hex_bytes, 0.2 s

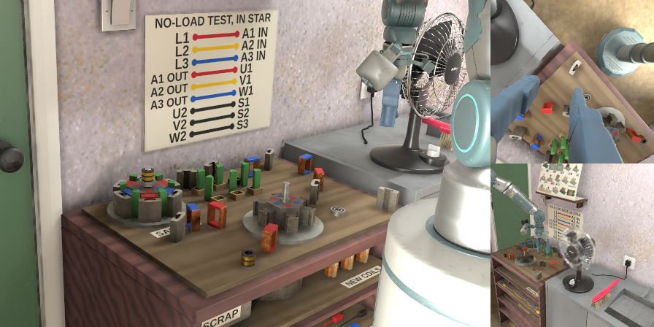R 348 381 1405, 1 100 -1, -30 0 -96, 50. Camera 604, 2 34 94, 100 -6 0

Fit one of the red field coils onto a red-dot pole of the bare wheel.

64C77C99C8158076DE71C
